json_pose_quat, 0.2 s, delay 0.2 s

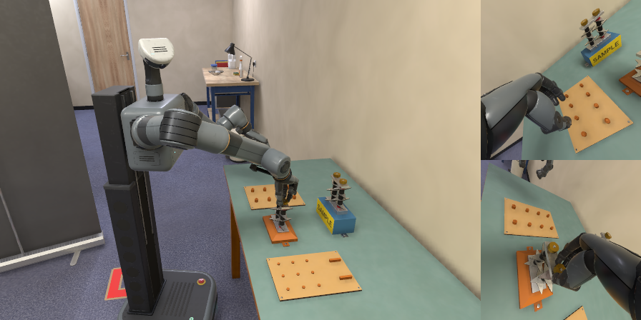R 548 -145 156, 0 -1 -100, 47 88 -1, 19, tips 16 29 124, 25 63 124, 6 66 125, -14 42 56. L 446 137 204, 0 -1 -100, -97 -25 0, 35, tips 17 -21 124, 26 -72 124, 6 -73 124, -13 -40 67. Base. Camera 477 -1142 754, -8 91 -40, 100 9 0
{"right": {"position": [0.548, -0.145, 0.156], "rotation": [0.000, 0.245, 0.970, -0.004], "gripper": 0.019, "thumb": [0.016, 0.029, 0.124], "index": [0.025, 0.063, 0.124], "middle": [0.006, 0.066, 0.125], "ring": [-0.014, 0.042, 0.056]}, "left": {"position": [0.446, 0.137, 0.204], "rotation": [0.003, 0.789, -0.614, 0.001], "gripper": 0.035, "thumb": [0.017, -0.021, 0.124], "index": [0.026, -0.072, 0.124], "middle": [0.006, -0.073, 0.124], "ring": [-0.013, -0.040, 0.067]}, "base": [0.000, 0.000, 0.000]}

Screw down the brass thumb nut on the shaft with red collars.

{"right": {"position": [0.550, -0.145, 0.157], "rotation": [0.002, 0.422, 0.906, -0.004], "gripper": 0.004, "thumb": [0.018, 0.042, 0.120], "index": [0.025, 0.057, 0.123], "middle": [0.006, 0.056, 0.122], "ring": [-0.013, 0.042, 0.056]}, "left": {"position": [0.446, 0.136, 0.204], "thumb": [0.017, -0.021, 0.123]}, "base": [0.000, 0.000, -0.001]}
